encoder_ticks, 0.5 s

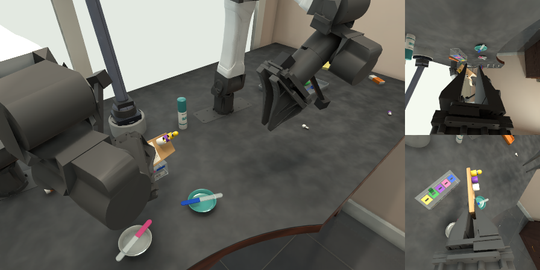R joints 24 17 94 70 46 45, 290 -43 153, -29 63 -72, 44 75 49, 8. L joints -1 5 101 86 45 -115, 329 214 137, -13 -72 -69, 96 -28 11, 24. Camera 623 -146 447, -66 43 -61, 54 84 0
2321,2240,3115,2841,2571,2560,8,2031,2105,3198,3026,2556,736,24

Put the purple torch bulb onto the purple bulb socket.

2321,2240,3115,2841,2571,2560,0,1820,2160,3134,2997,2681,740,24
